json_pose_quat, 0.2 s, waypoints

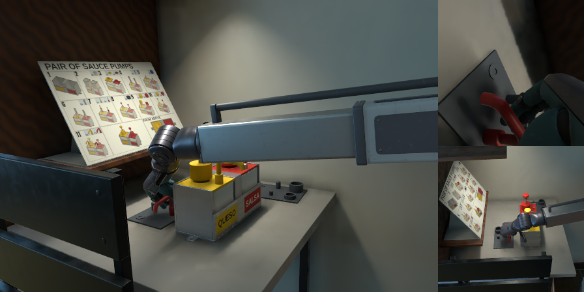R 867 -124 43, -18 -50 -84, 98 -17 -11, 26, tips 16 27 122, 24 68 123, 6 68 123, -8 31 79, -18 32 70. Base. Camera 385 603 388, 40 -89 -22, -91 -41 -3
{"arm": {"position": [0.867, -0.124, 0.043], "rotation": [0.137, 0.726, 0.629, -0.243], "gripper": 0.026, "thumb": [0.016, 0.027, 0.122], "index": [0.024, 0.068, 0.123], "middle": [0.006, 0.068, 0.123], "ring": [-0.008, 0.031, 0.079], "little": [-0.018, 0.032, 0.070]}, "base": [0.000, 0.000, 0.000]}

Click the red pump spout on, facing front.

{"arm": {"position": [0.866, -0.124, 0.043], "rotation": [0.136, 0.726, 0.629, -0.243], "gripper": 0.021, "thumb": [0.015, 0.031, 0.122], "index": [0.024, 0.065, 0.123], "middle": [0.006, 0.065, 0.123], "ring": [-0.008, 0.031, 0.078]}}
